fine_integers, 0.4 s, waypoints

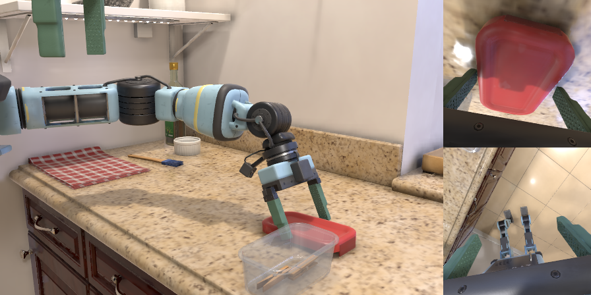R 425 -106 349, 0 0 -100, 0 -100 0, 110. L 719 192 23, 32 -33 -89, 71 71 -1, 110. Camera 591 -547 347, -4 97 -23, 100 4 0
42455,-10612,34909,-31409,-10,0,11000,71866,19177,2289,10226,24847,-2600,11000

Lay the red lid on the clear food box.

42439,-10616,34905,-31409,1,6,11000,71860,19154,2080,10234,24846,-2601,11000
